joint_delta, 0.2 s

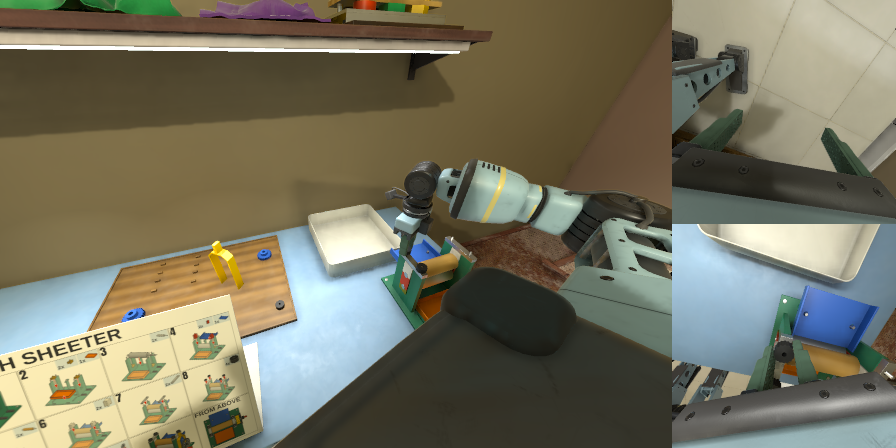R joints 75 82 -65 107 86 -90 10, 383 -479 1014, 0 0 -100, 24 -97 0, 26. L joints -6 16 -27 39 -160 18 -170, 14 324 417, -1 0 -100, 2 100 0, 110. Torso joints 502. Base. Camera 107 -50 1442, 67 -46 -59, -57 -82 0

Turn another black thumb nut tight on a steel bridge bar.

R489502511506500499754490 L500500499499501498499500 B500500500
